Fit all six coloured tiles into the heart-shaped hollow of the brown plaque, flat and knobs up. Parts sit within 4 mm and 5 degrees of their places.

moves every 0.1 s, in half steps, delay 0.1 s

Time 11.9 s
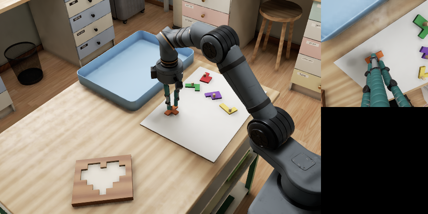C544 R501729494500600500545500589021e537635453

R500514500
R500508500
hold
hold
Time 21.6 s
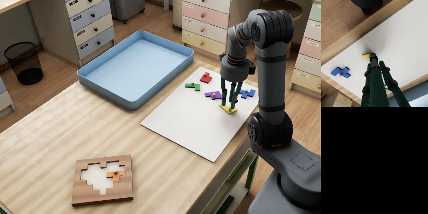C544 R559725487498600499452499412027e568616438

R503514499
R500504500501500498500
hold
hold
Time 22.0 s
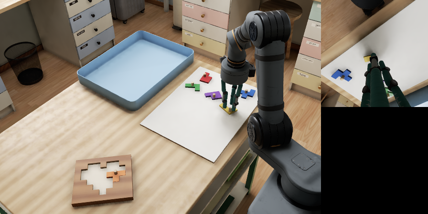C544 R560727487500600500452500412027e567618441

R502514504500498500494
R505526508
R506526506
R502518501
hold
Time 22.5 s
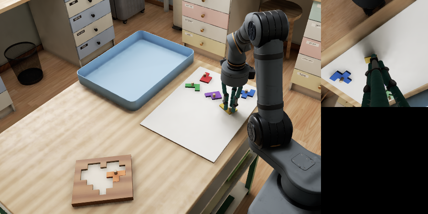C544 R561732488500600499453499412021e567619444

R500502500
hold
R500500500500500500487
hold
hold
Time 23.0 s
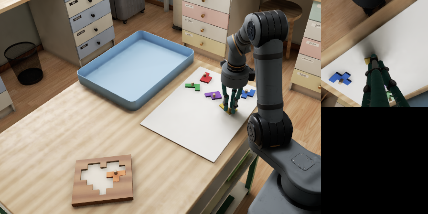C544 R561733488500600500453500412020e567619445

hold
hold
hold
R500500500500500500495
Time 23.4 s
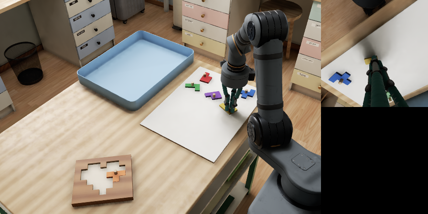C544 R561732488500600500453500412011e567619445

R500494500
R500486500
R500474500
R500466500
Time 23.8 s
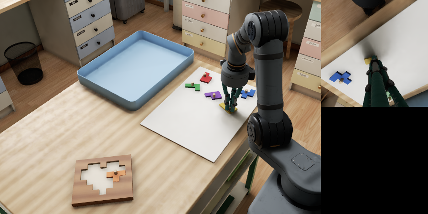C544 R561731488500600500453500412011e567619444

R500466500
R500472500
hold
R500496500
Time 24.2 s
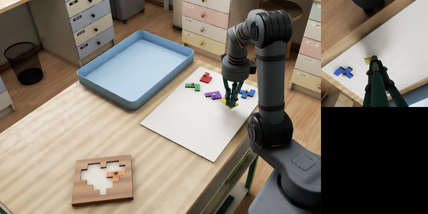C544 R561724488500600500453500412011e568617440

hold
hold
R491498496500496500500
R478496490500490500500
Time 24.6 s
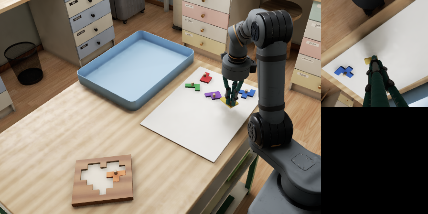C544 R561723488500600500453500412011e568617440

R458494480501482498500
R439492468500472500500
R415490458500460500500
R401490451500448500500e466494468
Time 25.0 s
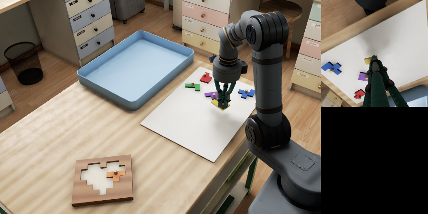C544 R550722483500600500469500405011e564616436

R391494444499438502500
R389496443498434503500
R386496444501428503500
R388498445501426503500
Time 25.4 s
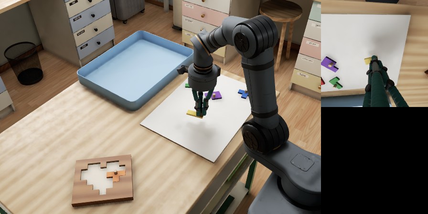C544 R526720471500600500516500401011e555616430

R391500444501426503500
R393502448501428503500
R393502448501426503500
R396502448499426502500
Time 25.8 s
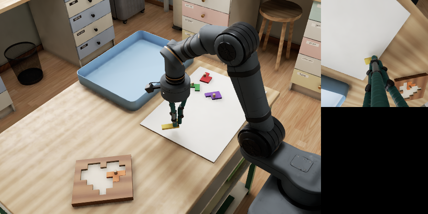C544 R502721459500600501566501425011e543618425

R396502448499426502500
R395504449501426503500
R391504447501426503500
R388506445501428503500
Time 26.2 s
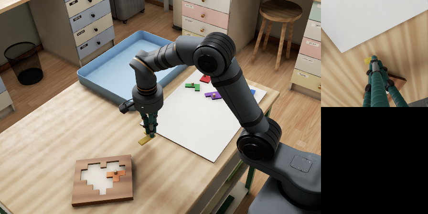C544 R479721447499600501596501473011e529623422

R388506445501430503500
R386508444501430503500
R388508445502436504500
R393510448502442504500
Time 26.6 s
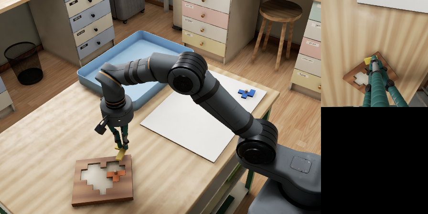C544 R455722435499600501597501525011e512633417

R407508457501454503500
R426508467501466503500
R449506479501478503500
R472504489501490503500
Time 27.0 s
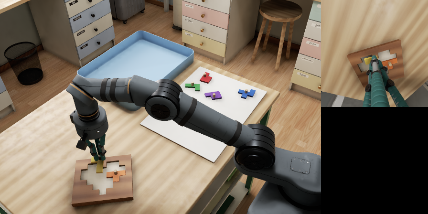C544 R437724426498600501584501554011e496650411

R486502496499496502500
hold
hold
hold
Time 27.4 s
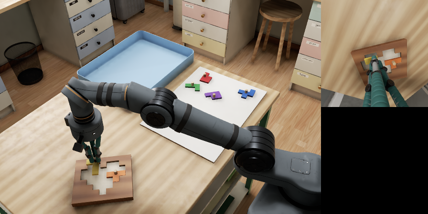C544 R434725425497600501582502557011e493656409

hold
R500502500
R500506500
R500510500500502500500
R499512502
R500512500
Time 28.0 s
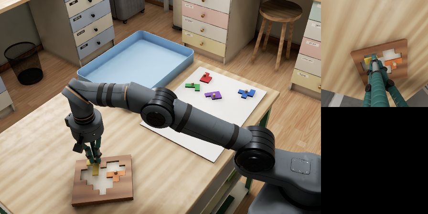C544 R434726425497600501582502557011e493656410

R500510500499500502500
R500510500
R501510503
R500510500
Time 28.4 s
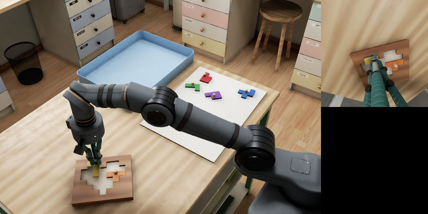C544 R434728425497600500583503556011e493655410

R500506500
hold
hold
hold
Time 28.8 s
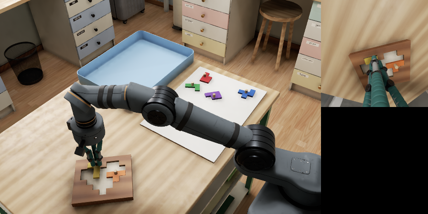C544 R434730425497600500583503556011e493655410

R498500499
hold
hold
R500502500
hold
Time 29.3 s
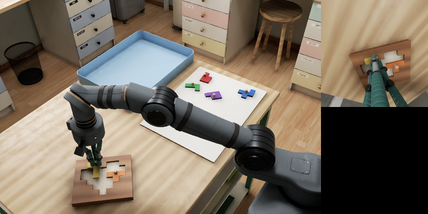C544 R434730425497600500583503556011e493655410

R502502501
R501504503
R501504503
R499506502
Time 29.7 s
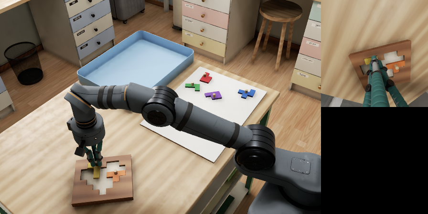C544 R434731425497600500583503556011e493655410

R500508500
hold
hold
R500502500498500499510
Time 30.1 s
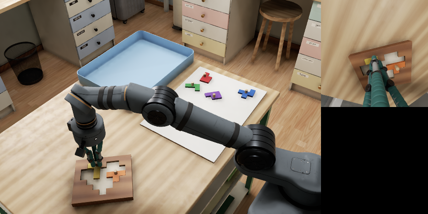C544 R434731425496600500583503556011e493655410

hold
R500502500500500500500
hold
hold
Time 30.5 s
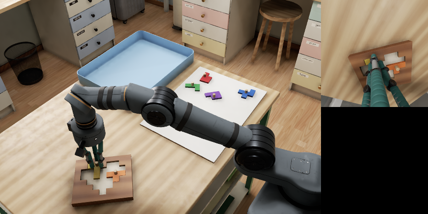C544 R434732425497600500583503556021e493656411

hold
R500490500500500500506
R502476501
R507454507500504504500
R514436516500510512500
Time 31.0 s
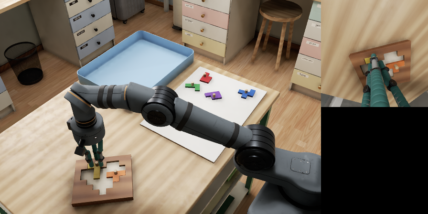C544 R434729425497600500583503556026e493655411

R527422532497520524500e584400532
R539418546493528533500
R554418561491534540500
R559422567489536543500
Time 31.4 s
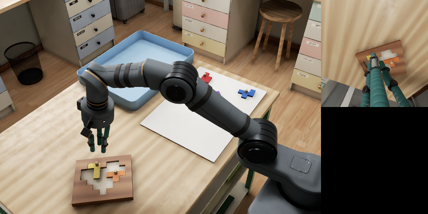C544 R439714432480598500588518544027e510636416

R568428572487538546500
R577434580487542546500
R582446583487542539500
R585456583486542529500
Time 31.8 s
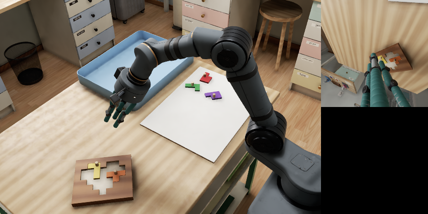C544 R454698448448585503584551515027e544618422

R589466583484544518500
R595476582482544510500
R601488584481546507500
R600500581481544504500
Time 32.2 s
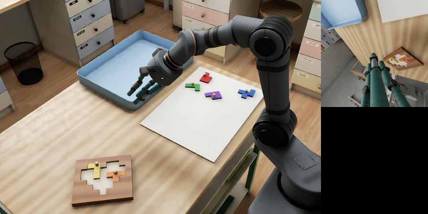C544 R473689466437576514574565482027e565613424

R601510579481544504500
R603520576481546504500
R605528574482546505500
R604536571483544504500e538500519
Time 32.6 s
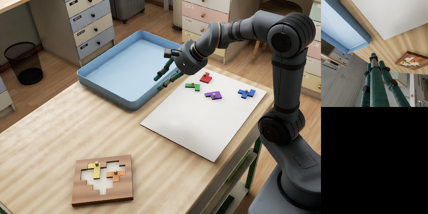C544 R496691483439576524559563450027e576612424

R603546566482542495500
R605554562475542487500
R599560554468540472500
R599566549462540459500
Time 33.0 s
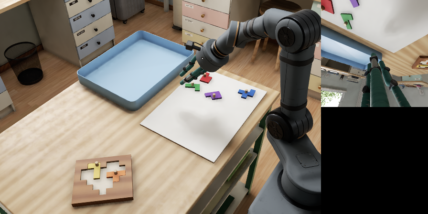C544 R519700497450581530539553424027e581613430

R597572545459538452500
R592574542460534451500
R576572534466528457500
R554566523476522468500
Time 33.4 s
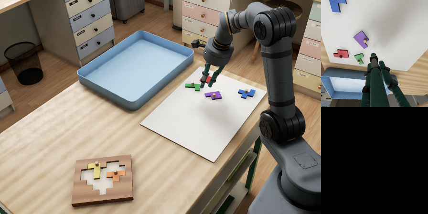C544 R540715507484598512526516405027e570620448

R532552513487514480500
R515534507496506491500
R503518502
hold
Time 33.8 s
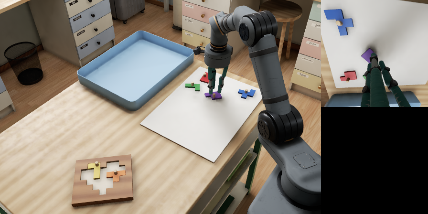C544 R548727511500600500516500401027e565628460

R500500500
hold
R500500500500500500494
R500510500
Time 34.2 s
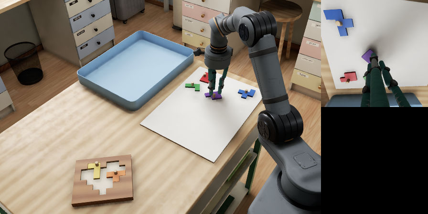C544 R548727511500600500516500401027e565628460

R499524502
R499528502
R500520500
R501510498
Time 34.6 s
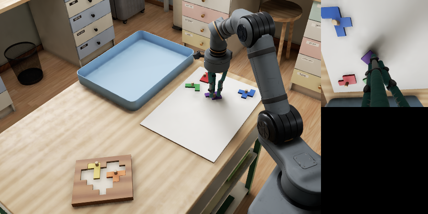C544 R548732511500600500516500401021e564630462

R500504500
hold
R500500500500500500487
hold
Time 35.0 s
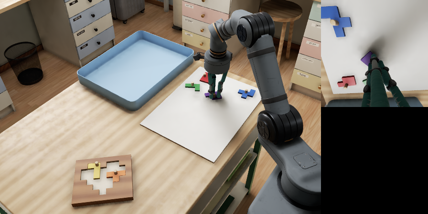C544 R548733511500600500516500401021e564630462

hold
hold
hold
hold
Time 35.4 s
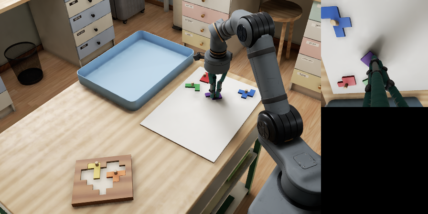C544 R548733511500600500516500401011e564630462

R500500500500500500495
R500496500
R500490500
R499478502
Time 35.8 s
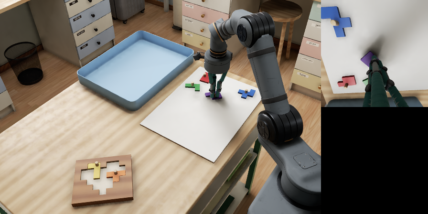C544 R548732511500600500516500401011e564630462

R499466502
R500464500
R501468498
R499480497
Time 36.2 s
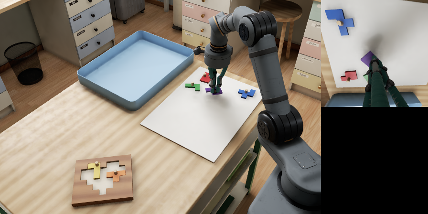C544 R548725511500600500516500401011e565628460

hold
R499500502
hold
hold
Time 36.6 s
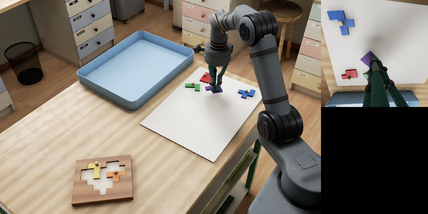C544 R548724511500600500516500401011e565627459

R496498495500498500500
R487496487500492500500
R471494474500482500500
R455492462500470500500
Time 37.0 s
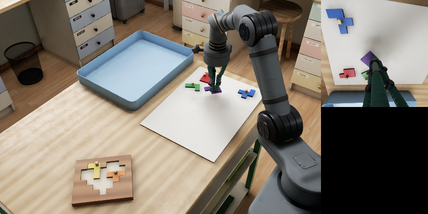C544 R546723509500600500520500402011e565627458

R438490448500454500500
R427490436498442499500
R419492429498434499500
R421496430498430499500
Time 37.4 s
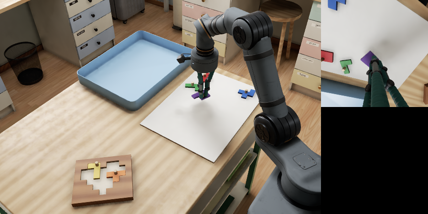C544 R531721497500600500555500416011e559624451

R424496433498428499500
R426498434497428501500
R428500438499430502500
R429500440499428502500
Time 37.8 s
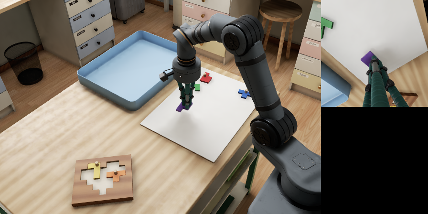C544 R515721482501600500590499457011e550622443

R429500440499426502500
R432502442497428501500
R432502440497428501500
R432502440499428502500
